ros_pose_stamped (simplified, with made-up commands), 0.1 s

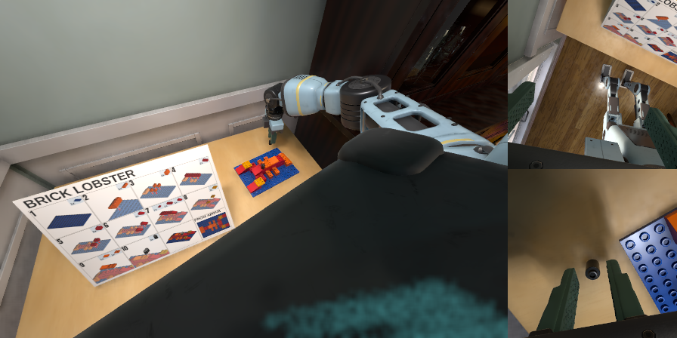R 585 -448 37, 0 0 -100, -92 38 0, 29. L 371 332 633, 0 0 -100, 0 -100 0, 110. Base. Head -35 54. Camera 150 -42 611, 48 -34 -81, -58 -82 0
right_pose: {position: {x: 0.5855, y: -0.4484, z: 0.0375}, orientation: {x: 0.555, y: -0.832, z: -0.002, w: 0.001}}
right_gripper: {position: 0.0292}
left_pose: {position: {x: 0.3710, y: 0.3324, z: 0.6332}, orientation: {x: 1.000, y: 0.000, z: 0.001, w: 0.000}}
left_gripper: {position: 0.1100}
base: {forward: 0.0000, left: 0.0000, turn_left: 0.000}
head: {pan: -0.614, tilt: 0.942}

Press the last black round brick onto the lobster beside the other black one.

right_pose: {position: {x: 0.5861, y: -0.4476, z: 0.0275}, orientation: {x: 0.556, y: -0.831, z: -0.001, w: 0.002}}
left_pose: {position: {x: 0.3711, y: 0.3324, z: 0.6332}, orientation: {x: 1.000, y: 0.000, z: 0.001, w: 0.000}}
base: {forward: -0.0001, left: 0.0000, turn_left: 0.000}
